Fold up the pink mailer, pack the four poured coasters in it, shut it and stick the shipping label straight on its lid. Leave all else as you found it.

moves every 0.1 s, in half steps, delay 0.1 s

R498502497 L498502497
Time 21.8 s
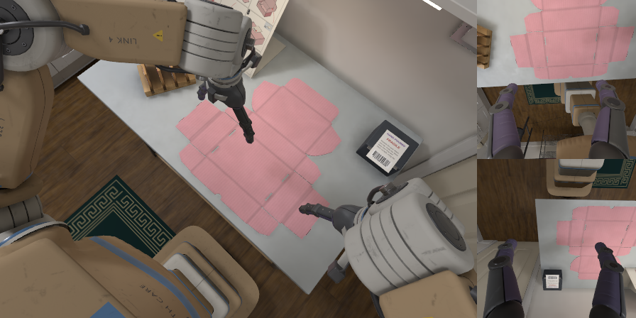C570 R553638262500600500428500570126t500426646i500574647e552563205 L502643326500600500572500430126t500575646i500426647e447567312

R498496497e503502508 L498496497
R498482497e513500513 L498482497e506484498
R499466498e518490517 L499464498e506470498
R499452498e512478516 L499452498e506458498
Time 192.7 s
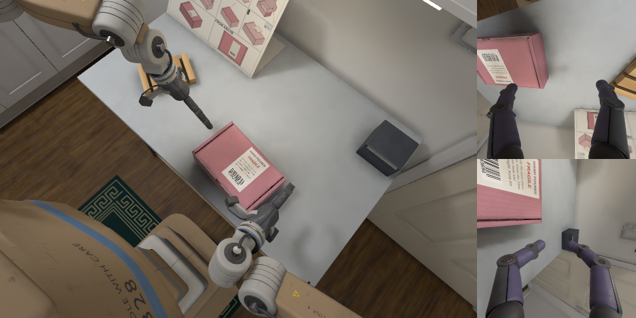C570 R539669289554553565541416535045t500468646i500530647e561627211 L480674348529596498439520576126t500575646i500426647e408589352

hold
R500500500
hold
L499502498
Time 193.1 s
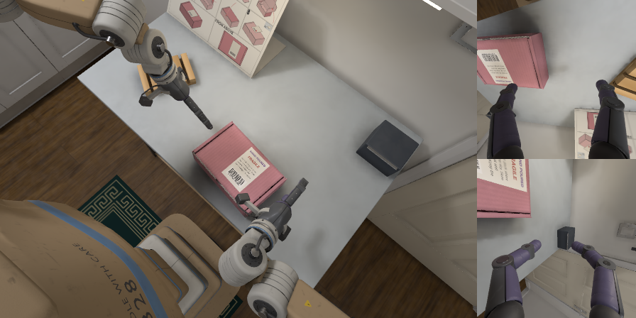C570 R542666289554553565540416535050t500466646i500533647e561627209 L480674348529596498439520576126t500575646i500426647e408589352

hold
hold
hold
R496504495
hold
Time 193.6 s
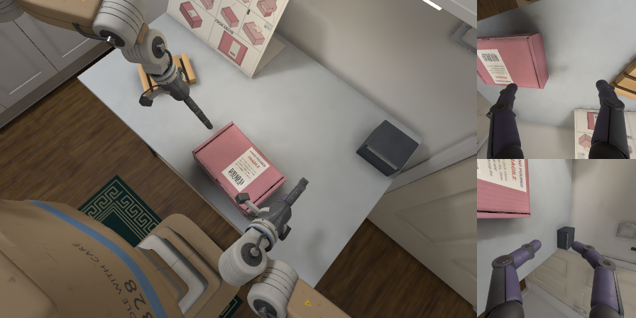C570 R542666289554553565540415535050t500466646i500533647e561627209 L480674348529596498439520576126t500575646i500426647e408589352

hold
hold
hold
hold
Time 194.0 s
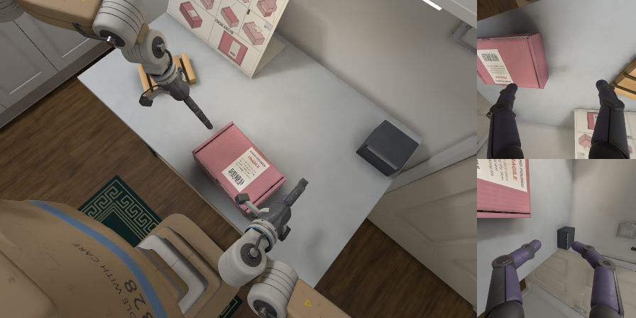C570 R542666289554553565540415535050t500466646i500533647e562627209 L480674348529596498439520576126t500575646i500426647e408589352

hold
hold
hold
hold
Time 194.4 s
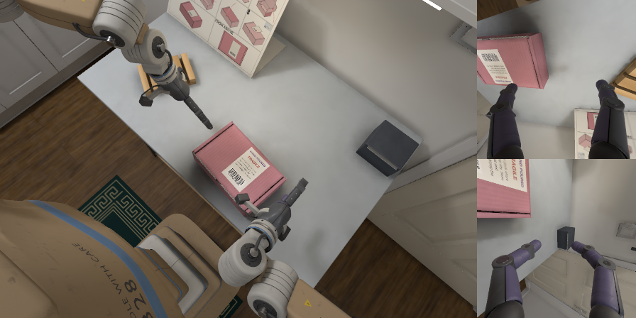C570 R542666289554553565540415535050t500466646i500533647e561627209 L480674348529596498439520576126t500575646i500426647e408589352

done
